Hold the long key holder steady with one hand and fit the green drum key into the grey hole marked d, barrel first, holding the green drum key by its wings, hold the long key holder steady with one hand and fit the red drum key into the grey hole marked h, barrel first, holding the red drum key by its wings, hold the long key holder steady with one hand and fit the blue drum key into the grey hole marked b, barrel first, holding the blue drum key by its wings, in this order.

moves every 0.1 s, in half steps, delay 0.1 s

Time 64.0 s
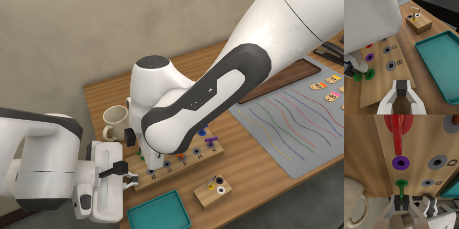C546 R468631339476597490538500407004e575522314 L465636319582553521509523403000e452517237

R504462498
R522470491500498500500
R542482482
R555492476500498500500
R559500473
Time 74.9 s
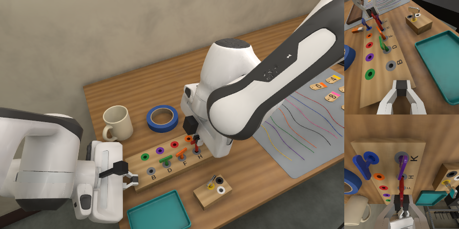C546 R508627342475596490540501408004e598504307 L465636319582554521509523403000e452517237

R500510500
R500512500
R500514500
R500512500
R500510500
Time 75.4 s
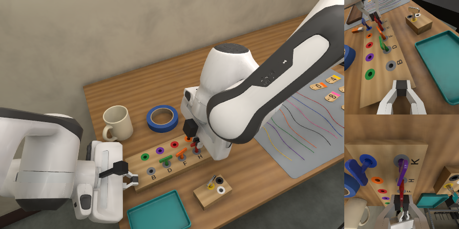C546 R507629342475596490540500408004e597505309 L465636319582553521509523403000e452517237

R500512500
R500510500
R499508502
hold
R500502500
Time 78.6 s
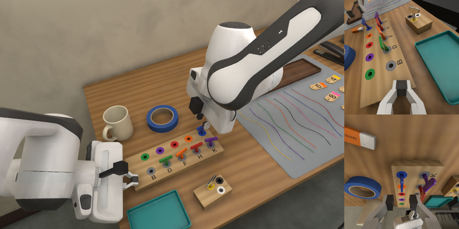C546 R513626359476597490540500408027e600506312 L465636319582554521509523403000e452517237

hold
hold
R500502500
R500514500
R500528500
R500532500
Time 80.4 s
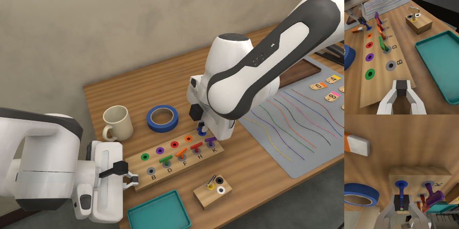C546 R513632358476597490540500408004e598508316 L465636319582553521509523403000e452517237

R500480500
R499468502
R500460500
R493446496498504499500
R482440487498506499500
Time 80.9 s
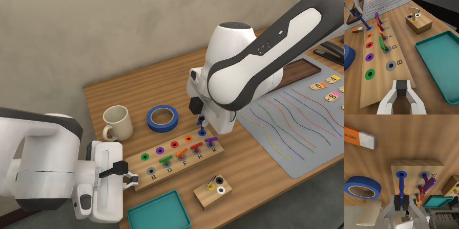C546 R513624358476597490539500408004e600506312 L465636319582554521509523403000e452517237

R461442471500508500500
R445448456500508500500
R431462447501508498500
R426478444500510500500
R426494442500510500500
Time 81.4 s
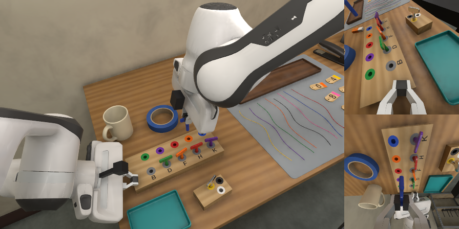C546 R499610348476597492531500405004e601502304 L465636319582554521509523403000e452517237

R426504442502510501500
R426516442501510503500
R427528443499508502500
R438542452499508502500
R452552463501510503500
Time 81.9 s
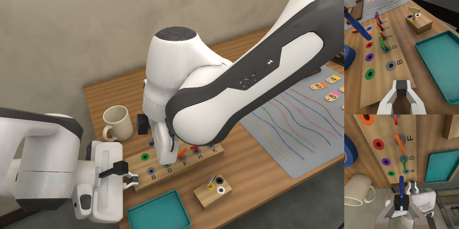C546 R479614331475597494522500402004e590507306 L465636319582553521509523403000e452517237

R471550479501508503500
R485544490500506500500
R497530498
R500518500
hold
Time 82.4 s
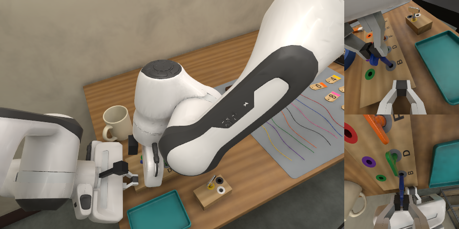C546 R473625327475597496516500401004e581514308 L465636319582553521509523403000e452517237

hold
R500500500
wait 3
R500502500
R498506499
R498510499
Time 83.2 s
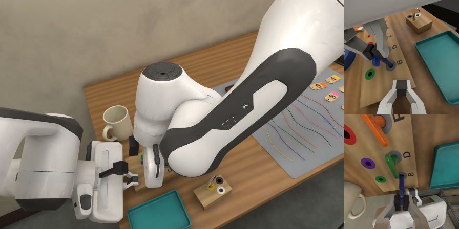C546 R473626327475597496516500401004e580515308 L465636319582554521509523403000e452517237

R500510500
R502510501
R500512500
R500512500
R500512500
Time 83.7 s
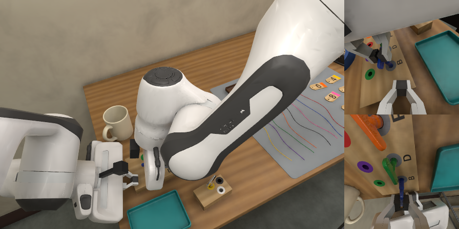C546 R473629327475597496516500401004e579516309 L465636319582553521509523403000e452517237

R500512500
R500510500
R500506500
R500504500
R500504500
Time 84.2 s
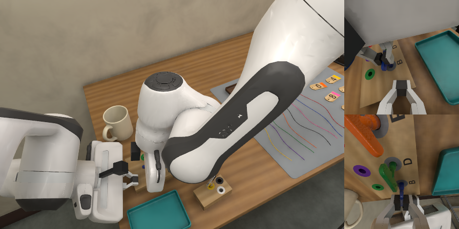C546 R473632327475597496516500401004e578517309 L465636319582553521509523403000e452517237

hold
R500502500
hold
hold
R500502500500500500523
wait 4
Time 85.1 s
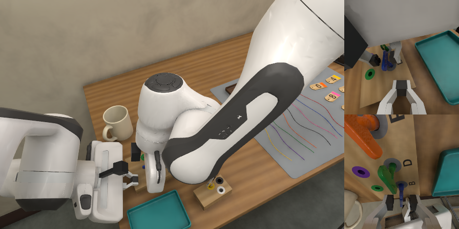C546 R473632327475597496516500401027e578517309 L465636319582553521509523403000e452517237

hold
R499492502 L498498499
R502474501 L493486496
R508454503 L484466492
R513438506 L474448488
R521434511500500500540 L468438487500500500540
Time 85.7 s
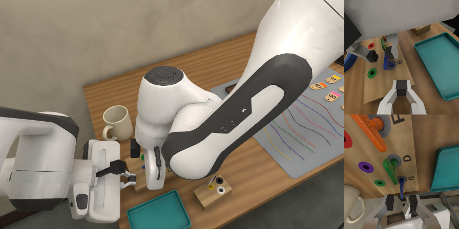C546 R474627327474597496516500401027e581515308 L463632318582554521510523403000e452515234

R532436513500500500540 L465434485500500500540
R535446515500500500540 L468438487500500500540
R534460514498500499540 L472450487500502500540
R526476512498500499532 L481468493500502500540
L490486496498500499540
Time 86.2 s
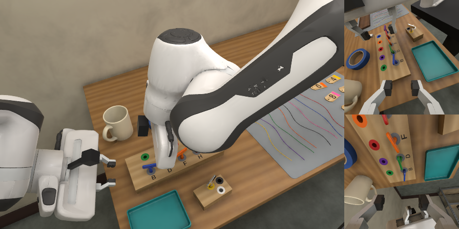C546 R482611331474596496516500401067e592506303 L455615315581554521509523403040e454508224

R502498501 L500498500
hold
hold
hold
hold
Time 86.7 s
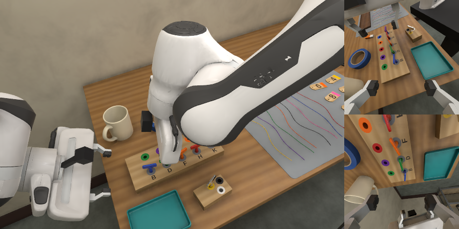C546 R483610331474597496516500401080e594505302 L454614314582554521510522403080e454507224

hold
hold
hold
hold
hold
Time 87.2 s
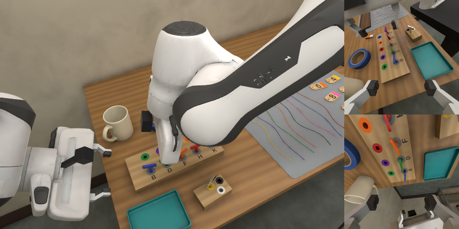C546 R483610331474597496516500401080e593505302 L454614314582554521510523403080e454507224

hold
hold
hold
hold
hold
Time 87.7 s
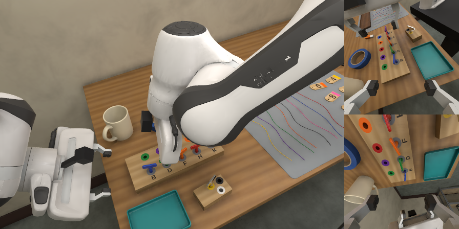C546 R483610331474597496516500401080e593505302 L454614314582554521510523403080e454507224

done
